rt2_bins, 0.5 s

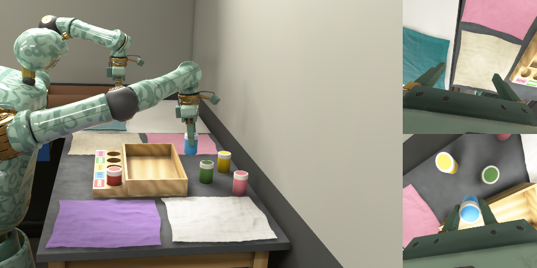R 685 -47 117, 12 -3 -99, -25 -97 0, 43. L 456 325 170, 0 0 -100, 0 -100 0, 110. Base. Camera 417 -1481 585, 19 94 -29, 98 -18 6

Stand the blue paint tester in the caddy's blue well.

0 60 106 130 129 128 140 169 128 128 128 128 128 128 0 128 128 128
